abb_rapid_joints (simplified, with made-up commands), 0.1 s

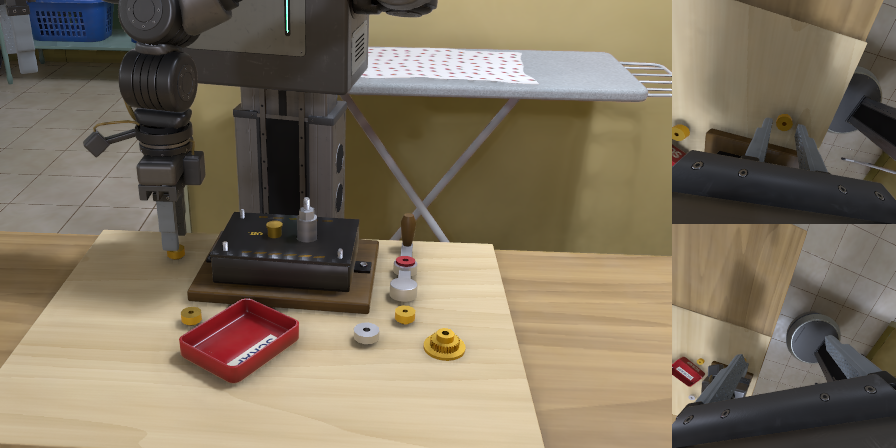R joints 144 23 -126 114 -59 40 -136, 457 -192 1137, 1 1 -100, -73 -68 -1, 110. L joints 109 1 -119 94 -61 17 105, 510 33 925, 0 0 -100, -98 -20 0, 33. Torso joints 710. Base. Camera 1326 458 1390, -87 -22 -45, -25 97 1
T_ROB_R: MoveAbsJ [144.4,22.9,-126.2,114.5,-58.8,39.8,-136.3], v10, fine, tool0;
T_ROB_R: g_MoveTo 110.0;
T_ROB_L: MoveAbsJ [109.4,1.0,-118.6,94.1,-60.6,17.2,104.5], v10, fine, tool0;
T_ROB_L: g_MoveTo 32.6;
Set_torso [710.1];
Set_base [0.0,0.0,0.0];

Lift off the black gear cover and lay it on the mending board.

T_ROB_R: MoveAbsJ [144.4,22.8,-126.1,114.4,-58.8,39.9,-136.2], v10, fine, tool0;
T_ROB_L: MoveAbsJ [113.4,2.6,-117.8,95.9,-61.3,20.5,104.5], v200, fine, tool0;
Set_base [0.1,0.0,0.0];
